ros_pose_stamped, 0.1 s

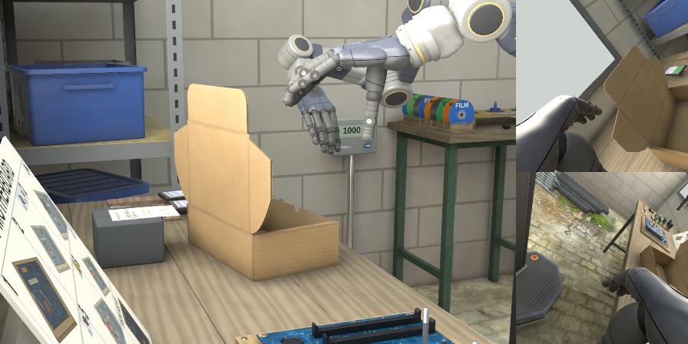R 320 -266 955, -9 0 -100, -3 100 0, 96, tips 15 -12 123, 21 106 124, 4 106 125, -13 107 122, -28 104 102. L 518 289 1084, 37 -20 -91, -78 45 -42, 96, tips 15 12 123, 21 -106 124, 4 -106 125, -13 -107 122, -28 -104 102. Base. Camera 853 1168 1186, -25 -95 -19, -97 25 -1
right_pose: {position: {x: 0.3203, y: -0.2664, z: 0.9549}, orientation: {x: 0.016, y: -0.999, z: 0.000, w: 0.044}}
right_gripper: {position: 0.0960}
right_thumb: {thumb_x: 0.0150, thumb_y: -0.0120, thumb_z: 0.1231}
right_index: {index_x: 0.0211, index_y: 0.1057, index_z: 0.1242}
right_middle: {middle_x: 0.0040, middle_y: 0.1063, middle_z: 0.1253}
right_ring: {ring_x: -0.0125, ring_y: 0.1067, ring_z: 0.1216}
right_little: {little_x: -0.0281, little_y: 0.1044, little_z: 0.1022}
left_pose: {position: {x: 0.5178, y: 0.2888, z: 1.0837}, orientation: {x: -0.488, y: 0.845, z: -0.186, w: 0.112}}
left_gripper: {position: 0.0960}
left_thumb: {thumb_x: 0.0151, thumb_y: 0.0120, thumb_z: 0.1231}
left_index: {index_x: 0.0211, index_y: -0.1057, index_z: 0.1242}
left_middle: {middle_x: 0.0040, middle_y: -0.1062, middle_z: 0.1253}
left_ring: {ring_x: -0.0125, ring_y: -0.1069, ring_z: 0.1215}
left_little: {little_x: -0.0281, little_y: -0.1044, little_z: 0.1022}
base: {forward: 0.0000, left: 0.0000, turn_left: 0.000}

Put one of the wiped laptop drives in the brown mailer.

right_pose: {position: {x: 0.3208, y: -0.2655, z: 0.9549}, orientation: {x: 0.016, y: -0.999, z: 0.000, w: 0.045}}
left_pose: {position: {x: 0.5185, y: 0.2898, z: 1.0830}, orientation: {x: -0.488, y: 0.845, z: -0.186, w: 0.112}}
base: {forward: 0.0468, left: -0.0253, turn_left: 0.108}
